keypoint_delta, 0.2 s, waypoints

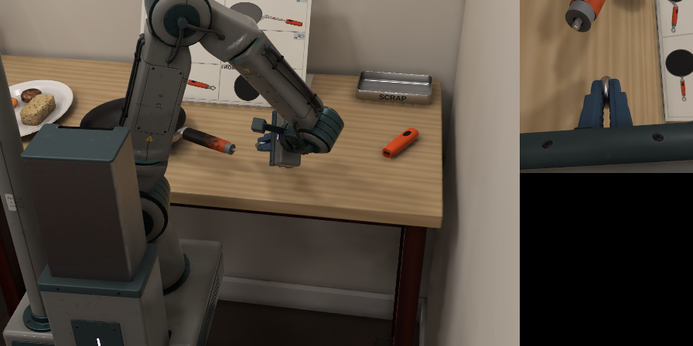R -15 807 1324, -47 55 69, 8 -76 65, 6. Base. Camera 1723, -2 55 83, 100 3 0

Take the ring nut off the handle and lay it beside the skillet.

R492479530537539477539556475 B500500500
